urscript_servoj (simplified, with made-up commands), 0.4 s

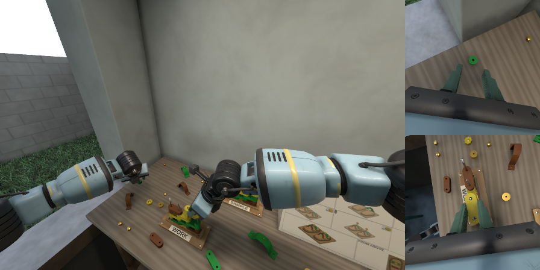R joints 126 11 -110 95 -84 41 9, 491 98 124, 13 49 -86, 96 -28 -1, 20. L joints 91 50 -72 82 -135 75 69, 651 420 60, 45 31 -84, 55 -83 -1, 40. Torso joints 427. Base. Camera 194 15 548, 89 15 -43, 16 -99 0
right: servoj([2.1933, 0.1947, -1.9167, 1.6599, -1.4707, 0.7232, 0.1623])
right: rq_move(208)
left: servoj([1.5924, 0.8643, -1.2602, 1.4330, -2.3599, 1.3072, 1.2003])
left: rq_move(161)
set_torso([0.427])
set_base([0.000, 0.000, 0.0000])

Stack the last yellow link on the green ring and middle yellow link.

right: servoj([2.1842, 0.1736, -1.9654, 1.6548, -1.5020, 0.6790, 0.1864])
right: rq_move(255)
left: servoj([1.5828, 0.8270, -1.2642, 1.3302, -2.3640, 1.2470, 1.1606])
